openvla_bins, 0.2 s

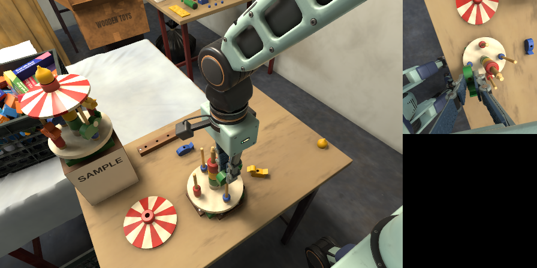R 59 83 559, 7 66 75, -53 -61 59, 18. Base. Camera 656, -7 -66 -75

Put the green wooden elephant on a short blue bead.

128 136 137 128 128 128 20 128 128 128
